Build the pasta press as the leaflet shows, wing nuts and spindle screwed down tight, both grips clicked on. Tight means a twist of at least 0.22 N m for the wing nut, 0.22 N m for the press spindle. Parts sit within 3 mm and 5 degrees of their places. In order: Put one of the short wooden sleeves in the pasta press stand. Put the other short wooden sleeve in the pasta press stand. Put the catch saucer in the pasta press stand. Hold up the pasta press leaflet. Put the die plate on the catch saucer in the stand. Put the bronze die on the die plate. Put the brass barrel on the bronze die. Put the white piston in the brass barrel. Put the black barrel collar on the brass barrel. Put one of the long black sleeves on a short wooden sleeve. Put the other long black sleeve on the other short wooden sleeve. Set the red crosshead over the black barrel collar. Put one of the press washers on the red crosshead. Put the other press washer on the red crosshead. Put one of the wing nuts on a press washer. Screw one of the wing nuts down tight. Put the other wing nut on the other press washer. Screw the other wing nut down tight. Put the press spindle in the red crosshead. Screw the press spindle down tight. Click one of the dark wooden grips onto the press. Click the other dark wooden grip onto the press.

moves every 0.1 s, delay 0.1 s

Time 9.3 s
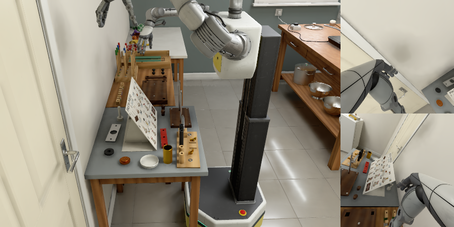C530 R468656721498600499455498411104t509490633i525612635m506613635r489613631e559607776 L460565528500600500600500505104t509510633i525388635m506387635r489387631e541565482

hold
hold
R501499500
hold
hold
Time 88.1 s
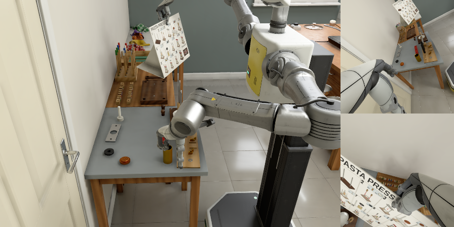C530 R499609708521597491410523538000t518544633i526556636m507556635r489546560e600568705 L510656449500600500554500416104t509509633i525389635m507388635r489457571e604594402

R503498499t503547469
Rt503547469
Rt503547469 L501500500500499500500t501496500i500504500m500502500
Rt503547469i491470482 L498500500500496500500t501493500i500507500m500506500
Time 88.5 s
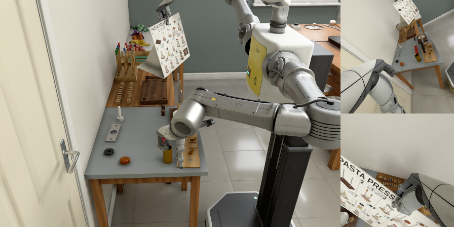C530 R499609708521597491410523538000t518544633i526556636m507556635r489546560e600568705 L510656449500600500554500416104t509509633i525389635m507388635r489457571e604594402

Rt503547469 L494501501500492500500t502490500i500509500m500509500
Rt503547469 L490503502500487500500t502490500i500510500m500511500
Rt503547469 L488504504500483500500i500506500m500511500
Rt503547469 L487503504500481501500t501493500i500506500m500505500
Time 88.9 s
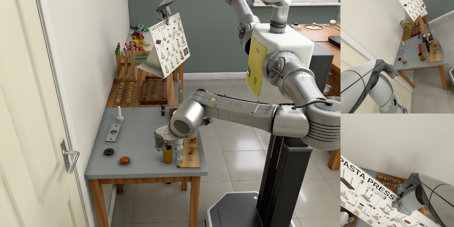C530 R499609708521597491410523538000t518544633i526556636m507556635r489546560e600568705 L507657449501600500562499422084t511499633i525399635m507397635r489457571e603595402

Rt502547469 L487503504500481501500i500505500m500505500
Rt502547469 L488504503500480501500t500495500i500503500m500501500
Rt502547469 L488504503500480501500t500491501i500505501m500505500r500500498
Rt502547469 L488503503500480501500t500499500i500501500m500502500r500500501
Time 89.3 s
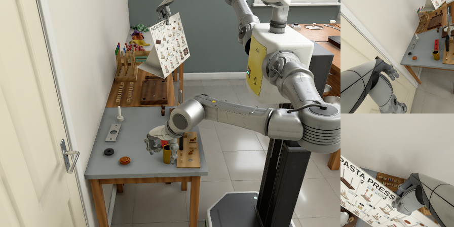C530 R499609708521597491410523538000t518544633i526556636m507556635r489546560e600568705 L501659451501600500581499442071t512492633i525406635m507405635r489457571e601598402

Rt502547469 L489503504500481501500t500501500r500500501
Rt502547469 L489503503500481501500
Rt502547469 L489503503500481501500
Rt502547469 L489503503500480500500
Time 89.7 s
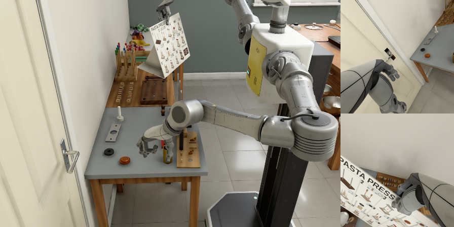C530 R499609708521597491410523538000t518544633i526556636m507556635r489546560e600568705 L496660452500600500594500466067t512490634i525407635m507407635r489457571e598605402

Rt502547469i491469482 L489504503499480500500
Rt502547469 L489504503499480500500
Rt502547469 L489503503500481500500
Rt502547469 L489503503500481500500
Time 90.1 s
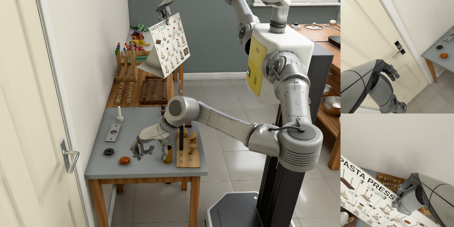C530 R499609708521597491410523538000t518544633i526556636m507556635r489546560e600568705 L491662454500600500600500495068t512491634i525407635m507407635r489457572e592615404

Rt502546469 L489503503499481501500
Rt502546469 L489504503499481501500
Rt502546469 L488503503500481500500
Rt502547469 L487503503500480500500
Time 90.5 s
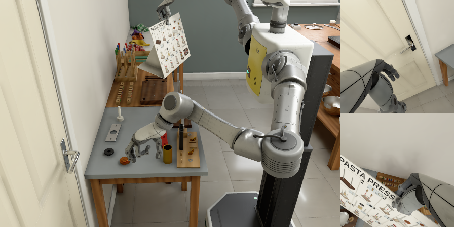C530 R499609708521597491410523538000t518544633i526556636m507556635r489546560e600567705 L486663455500600500598500522068t512491634i525407635m507407635r489457572e583623408

Rt501547469 L487503504499481500500
Rt501547469 L487504504499482500500
Rt501547469 L488504503500483500500
Rt501547469 L490503502500486500500
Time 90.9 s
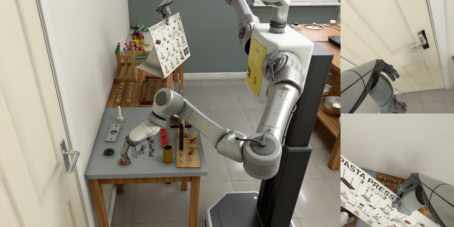C530 R499609708521597491410523538000t518544633i526556636m507556635r489546560e600567705 L480665457500600500588500548068t512491634i525407635m507407635r489457572e572630415

Rt501546469 L493502502499491500500
Rt501546469 L497500501499495500500
Rt501546469
Rt501547469
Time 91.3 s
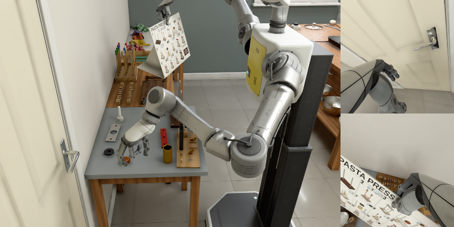C530 R499609708521597491410523538000t518544633i526556636m507556635r489546560e600567705 L476666458500600500580500561068t512491634i525407635m507407635r489457572e566634419

Rt501547469
Rt501547469
Rt501547469
Rt501547469 L501500498
